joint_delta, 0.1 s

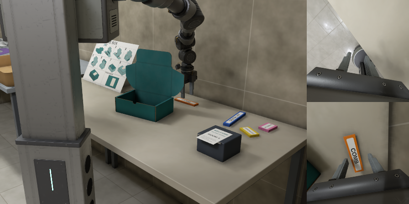R joints 71 31 -119 47 -48 9 -115, 590 -431 826, 5 -3 -100, 77 -64 6, 59. L joints 79 39 -108 118 -71 -19 -13, 404 258 944, 0 0 -100, 0 -100 0, 40. Torso joints 890. Base. Camera -1024 -430 1353, 94 11 -34, 11 -99 0

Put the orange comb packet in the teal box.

R487479492451492552485500 L500500500499500500499500 B500500500
